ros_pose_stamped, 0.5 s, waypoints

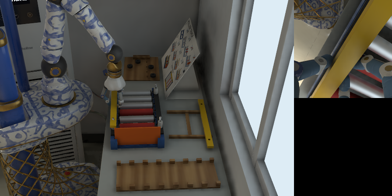R 262 -186 97, -2 2 -100, 89 -46 -3, 28, tips 0 -25 146, 17 12 145, -16 12 145. Base. Camera -302 -1437 1071, 41 71 -57, 87 -50 0
pose: {position: {x: 0.2621, y: -0.1863, z: 0.0966}, orientation: {x: -0.853, y: -0.522, z: 0.004, w: 0.013}}
gripper: {position: 0.0279}
thumb: {thumb_x: 0.0000, thumb_y: -0.0250, thumb_z: 0.1461}
index: {index_x: 0.0169, index_y: 0.0121, index_z: 0.1448}
middle: {middle_x: -0.0162, middle_y: 0.0120, middle_z: 0.1447}
base: {forward: 0.0000, left: 0.0000, turn_left: 0.000}

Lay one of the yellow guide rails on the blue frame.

pose: {position: {x: 0.2647, y: -0.1863, z: 0.0970}, orientation: {x: -0.853, y: -0.522, z: 0.004, w: 0.013}}
gripper: {position: 0.0129}
thumb: {thumb_x: 0.0000, thumb_y: -0.0201, thumb_z: 0.1445}
index: {index_x: 0.0168, index_y: 0.0087, index_z: 0.1438}
middle: {middle_x: -0.0149, middle_y: 0.0084, middle_z: 0.1436}
base: {forward: -0.0001, left: -0.0001, turn_left: 0.000}
